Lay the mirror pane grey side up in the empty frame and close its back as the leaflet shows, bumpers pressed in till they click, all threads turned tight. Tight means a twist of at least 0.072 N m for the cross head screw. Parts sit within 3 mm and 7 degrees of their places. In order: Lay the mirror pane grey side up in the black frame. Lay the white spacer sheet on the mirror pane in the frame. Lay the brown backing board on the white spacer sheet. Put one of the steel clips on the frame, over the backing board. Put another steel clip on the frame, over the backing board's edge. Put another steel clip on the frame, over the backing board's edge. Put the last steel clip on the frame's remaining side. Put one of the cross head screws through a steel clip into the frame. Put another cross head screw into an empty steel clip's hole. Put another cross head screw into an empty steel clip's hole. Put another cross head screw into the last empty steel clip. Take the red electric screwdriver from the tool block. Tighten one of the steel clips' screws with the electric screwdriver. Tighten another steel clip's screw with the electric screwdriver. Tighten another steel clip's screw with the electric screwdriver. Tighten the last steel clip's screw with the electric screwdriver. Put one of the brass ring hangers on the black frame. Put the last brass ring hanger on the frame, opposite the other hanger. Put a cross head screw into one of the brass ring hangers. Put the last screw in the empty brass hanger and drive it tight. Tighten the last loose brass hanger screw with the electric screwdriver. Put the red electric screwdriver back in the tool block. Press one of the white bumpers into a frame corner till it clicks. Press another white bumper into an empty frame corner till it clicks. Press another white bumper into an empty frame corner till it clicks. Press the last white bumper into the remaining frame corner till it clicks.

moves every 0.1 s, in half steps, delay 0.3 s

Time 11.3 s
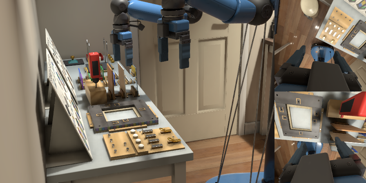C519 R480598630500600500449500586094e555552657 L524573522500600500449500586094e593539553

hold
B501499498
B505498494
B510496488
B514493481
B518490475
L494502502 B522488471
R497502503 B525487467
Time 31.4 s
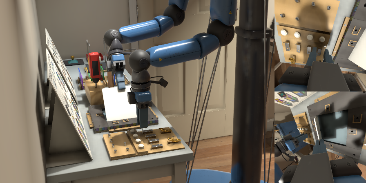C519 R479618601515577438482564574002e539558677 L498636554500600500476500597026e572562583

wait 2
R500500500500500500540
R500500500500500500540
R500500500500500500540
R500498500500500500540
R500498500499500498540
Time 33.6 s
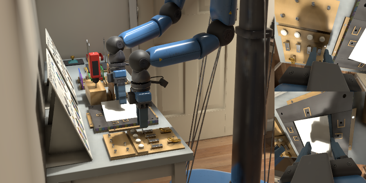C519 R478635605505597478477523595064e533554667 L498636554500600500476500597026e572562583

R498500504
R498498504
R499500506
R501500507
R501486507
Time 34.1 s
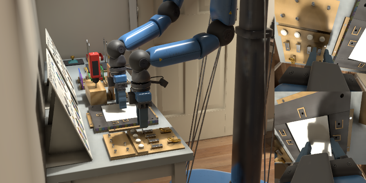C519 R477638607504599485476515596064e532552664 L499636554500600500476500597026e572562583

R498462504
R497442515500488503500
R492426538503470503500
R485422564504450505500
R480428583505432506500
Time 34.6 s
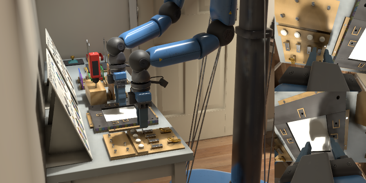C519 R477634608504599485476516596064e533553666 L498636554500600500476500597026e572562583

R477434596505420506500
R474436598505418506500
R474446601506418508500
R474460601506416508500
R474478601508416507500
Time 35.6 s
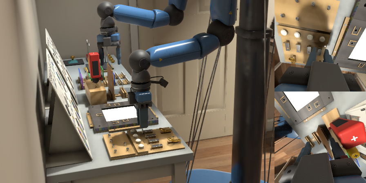C519 R465604654502600498400502501064e538558682 L499636554500600500476500597026e572562583

R498500501503498500500
hold
hold
R500514500500500500466
R500530500
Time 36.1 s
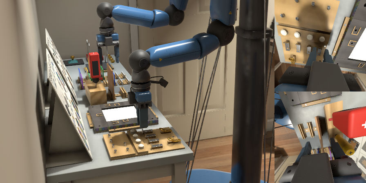C519 R463606663500600500403500476064e539558684 L499636554500600500476500597026e572562583

R500532500
R499526498
R500516500
R500504500
hold
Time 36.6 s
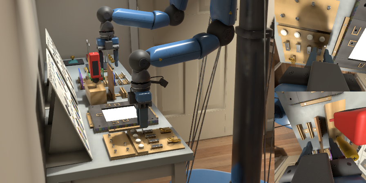C519 R463611662500600500403500476049e539558684 L499636554500600500476500597026e572562583

hold
hold
hold
R500500500498500501470
hold
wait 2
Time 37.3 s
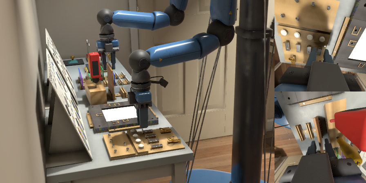C519 R462613662500600500403500476030e539558684 L499636554500600500476500597026e572562583

hold
hold
R500486500
R500460500
R507454477
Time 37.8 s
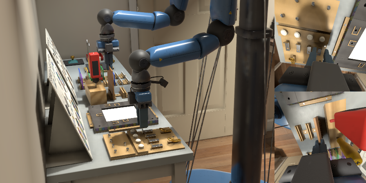C519 R462613662500600500403500476005e539559685 L499636554500600500476500597026e572562583

R517468435
R525484403
R528494388
R528500385499502498500
R528500388497506497500
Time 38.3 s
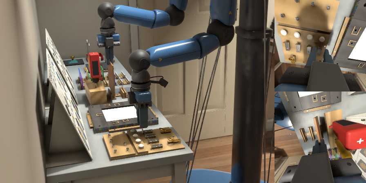C519 R465605653499600500403499476005e539558683 L499636554500600500476500597026e572562583

R526502405494518492500
R522504431489536486500
R518506452482552478500
R517506463481560474500
R513506469480566472500
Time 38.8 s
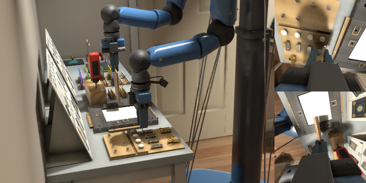C519 R472605624504600497401503486005e536556672 L499636554500600500476500597026e572562583

R513508469480568472500
R513506469480566472500
R512506467480566472500
R510506468480566472500
R509506470480566472500
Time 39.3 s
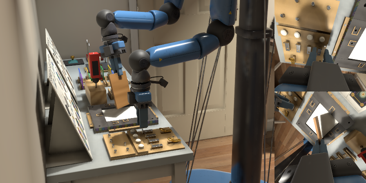C519 R477608614520594472414530541005e533555672 L498636554500600500476500597026e572562583

R506506469479566474500
R506508472480562475500
R505516481485548481500
R504528489492526491500
R502528496497508497500
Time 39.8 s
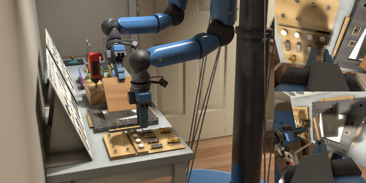C519 R479610605516581443465558573005e538557677 L498636554500600500476500597026e572562583

R499512498499502498500
hold
hold
hold
hold
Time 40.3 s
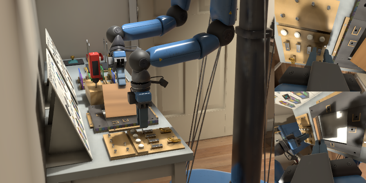C519 R480615602511577437482564575005e542559679 L498636554500600500476500597026e572562583

hold
R500502500
R500506500
R500508500
R501506502
R504504502
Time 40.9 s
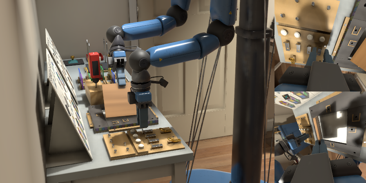C519 R480615602511577437482564575005e542559679 L499636554500600500476500597026e572562583

R506502501499498498500
R502502499
R497502497500496497500
R495502497501496494500
R496504498501496494500
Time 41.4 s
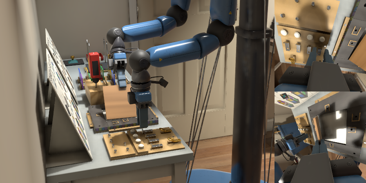C519 R480617602511576437482564574005e542559679 L499636554500600500476500597026e572562583

R497504500
hold
R500500500
hold
hold
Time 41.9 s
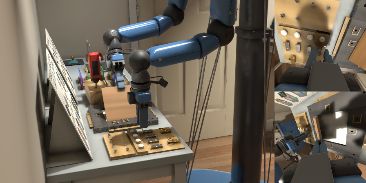C519 R479618602516576437482565574005e538557677 L498636554500600500476500597026e572562583

hold
R500498500500500500540
R500498500500500500540
R500500500500500500540
R501500502500500500540
R501498502500500500540
R500498500500500500540
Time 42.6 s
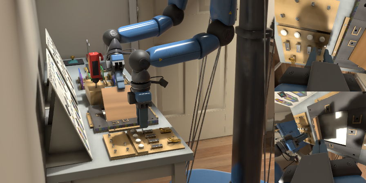C519 R479618602516576437482565574005e538557677 L498636554500600500476500597026e572562583

R500500500500500500529
hold
hold
hold
hold
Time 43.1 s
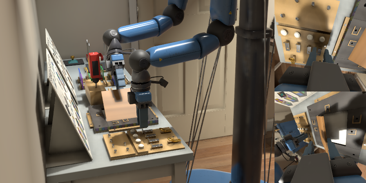C519 R479618602516576438482564574047e538557677 L499636554500600500476500597026e572562583

hold
R500506500504500502500 L500506500
R501520502514500504500 L500520500
R499534506526500507500 L500528500497500500500
R496540511535500508500 L499528498
R496542511538500508500 L499520498
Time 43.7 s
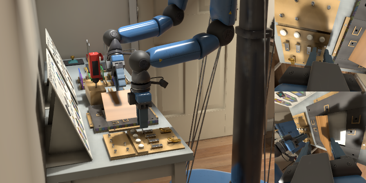C519 R479619602515578440481562576064e538557677 L498637554500600500476500597026e571562583

R497544513539500510500
R497542513536500510500
R498542510530500509500
R498534507523500507500
R499522506515500503500
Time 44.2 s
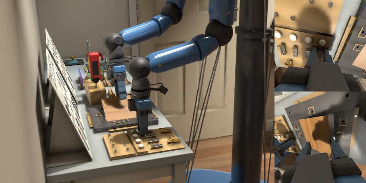C519 R478631605508595469477532592064e535555671 L498642554500600499476501597026e570562582

R500510503507500502500
R500504503
R501500504
R499498506
R499498506
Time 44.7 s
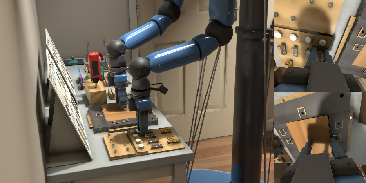C519 R478638607504599485476516596064e532552665 L498642554500600499476501597026e570562582

R501500507
R499486508502502499500
R499458506
R495438519502518499500
R489430553504544499500
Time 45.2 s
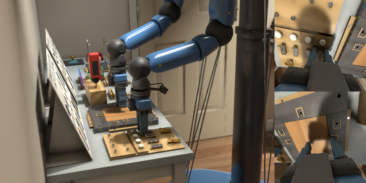C519 R477637608504599485476516596064e533553666 L498642554500600499476501597026e570562582

R484432582507568497500
R482440602508586494500
R478446613509594492500
R478448616511596494500
R478450616511596494500
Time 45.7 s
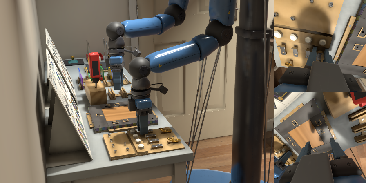C519 R474620622500599488516512598064e539557674 L498642554500600499476501597026e570562582

R479450614511596494500
R483456596511582494500
R487466573507562497500
R491480546506538498500
R497492518503516497500
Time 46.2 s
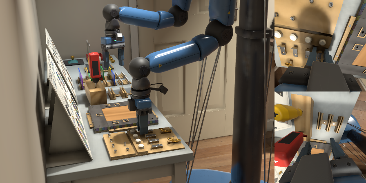C519 R469606653499600497587503549064e543559683 L498642554500600499476501597026e570562582

R500498503
hold
hold
L501500502500500500474
hold
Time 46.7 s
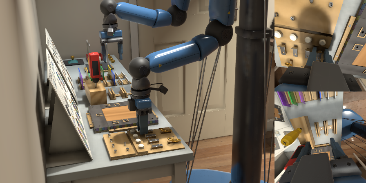C519 R467602661501600500596499527064e542559685 L498642554500600499476501597026e570562582

hold
hold
hold
hold
L500486500
L500466500
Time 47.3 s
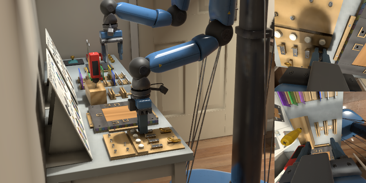C519 R467602661501600500596499527064e542559685 L498642554500600499476501597013e570562582

L496460521
L491468556
L489480586
L486492604
L484498611503500500500
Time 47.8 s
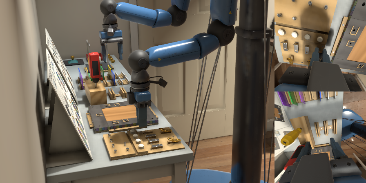C519 R467602661501600500596499527064e542559685 L498636558500600499476501597013e572562583

L484500613
L484502611
L486504604
L490512580
L494522543
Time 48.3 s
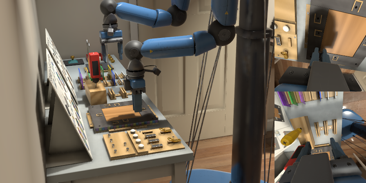C519 R467602661501600500596499527064e542559685 L493634587500600499476501597013e573562584

L495522517
L499512506
hold
hold
hold
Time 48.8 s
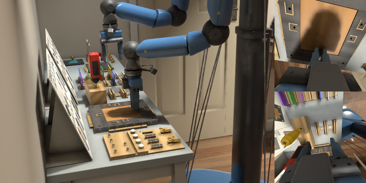C519 R467602661501600500596499527064e542559685 L491638601500600500476500597013e568562586

L502506499
L502512499
L500510500
hold
L501502502
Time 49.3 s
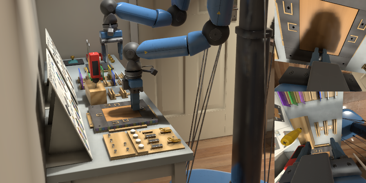C519 R467602661501600500596499527064e542559685 L492639601500600500476500597013e568562586

L503502500
hold
hold
hold
L500500500500500500513
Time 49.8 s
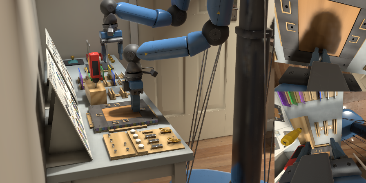C519 R467602661501600500596499527064e542559685 L492640601500600500476500597013e568562586

hold
hold
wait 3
L500486497
L501466494
L506462469
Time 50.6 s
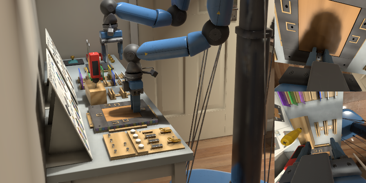C519 R467602661501600500596499527064e542559685 L492641601500600500476500597026e568562586

L513478427
L517492394
L520498381
L518500380
L520500378
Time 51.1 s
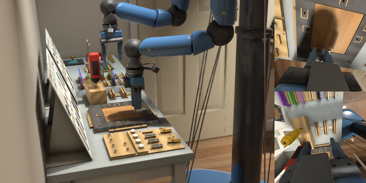C519 R467602661501600500596499527064e542559685 L494634590500600500476500597026e572562585

L518500380
L518500382
L516504402
L510512436
L506512467
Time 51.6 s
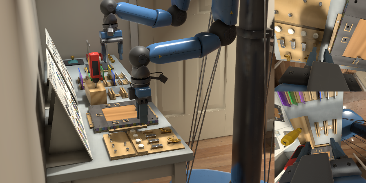C519 R467602661501600500596499527064e542559685 L499634557500600501476499597026e574562584

L503506487
hold
hold
hold
L497512500
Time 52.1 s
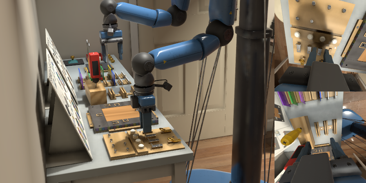C519 R467602661501600500596499527064e542559685 L501636544500600500476500597026e570562582

L497526500
L500530500
L500524500
L500514500
hold
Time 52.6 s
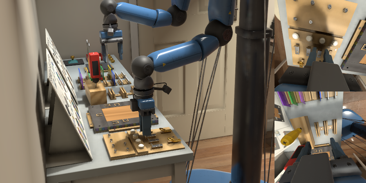C519 R467602661501600500596499527064e542559685 L501640544500600500476500597026e569562581

hold
hold
L500500500500500500474
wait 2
L500498500
hold
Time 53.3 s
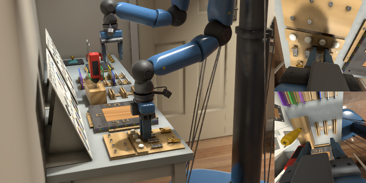C519 R467602661501600500596499527064e542559685 L501642544500600500476500597026e569562581

hold
hold
hold
L500488500
L498466501500502500500
L494458515500516500500
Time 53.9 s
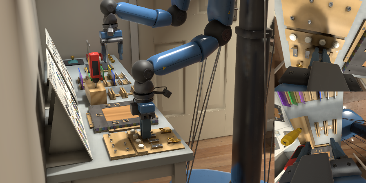C519 R467602661501600500596499527064e542559685 L501642544500600500476500597013e569562581

L482468538500542500500
L471482557500566500500
L464492567502578499500
L463498571502582499500
L463500571501584502500
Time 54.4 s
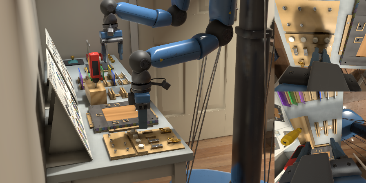C519 R467602661501600500596499527064e542559685 L498635550500600499498501600013e570562582

L464500573501584502500
L464498573502584499500
L464500570502582499500
L466502566501578502500
L473510553501560502500
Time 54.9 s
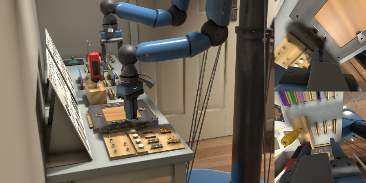C519 R467602661501600500596499527064e542559685 L487634570500600499571500570013e566561583

L484522528501532502500
L498522510502512499500
L501510502
hold
hold
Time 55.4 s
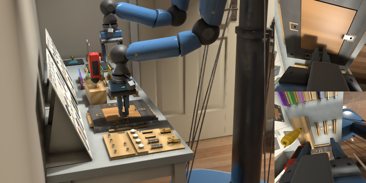C519 R467602661501600500596499527064e542559685 L481638583500600500597500524013e559560584

hold
L497506500
L497512500500500503500
L500510500
L504506499500500500500
hold
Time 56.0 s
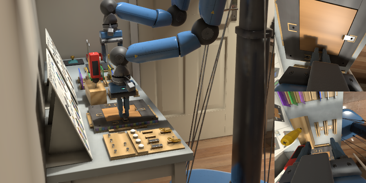C519 R467602661501600500596499527064e542559685 L480639583501600500597499523013e558560584

L503504497
hold
hold
L502496499
L501488502
hold
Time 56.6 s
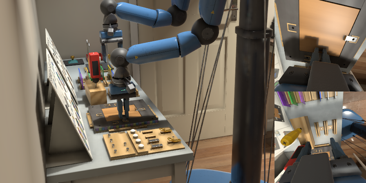C519 R467602661501600500596499527064e542559685 L480640583499600500597501523013e558560584

L501496502
L500498500
hold
hold
hold
L500506500
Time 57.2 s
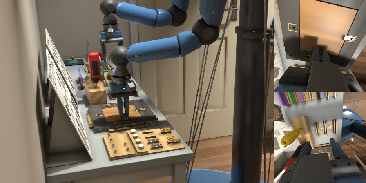C519 R467602661501600500596499527064e542559685 L481638583500600500597500523013e558560584

L500512500
L500508500
L501504502
L502504499
hold
hold
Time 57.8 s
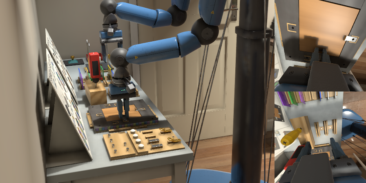C519 R467602661501600500596499527064e542559685 L480640583500600500597500524013e558560584

L502496499
L501488502
hold
L500496500
hold
L500498500
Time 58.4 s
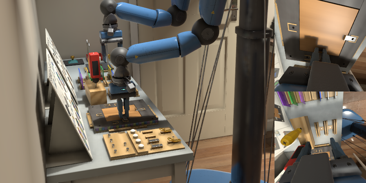C519 R467602661501600500596499527064e542559685 L480639583500600500597500523013e558560584

hold
L500506500
L498512501
L498508501
L502504499
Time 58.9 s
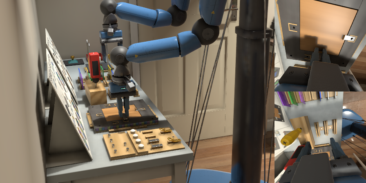C519 R467602661501600500596499527064e542559685 L480638583500600500597500523013e558560584

L502504499
hold
L502504499
hold
hold
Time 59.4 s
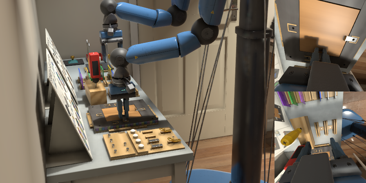C519 R467602661500600500596500527064e542559685 L480640583499600500597501523013e558560584

L502496499
L503488500
L501488502
hold
hold
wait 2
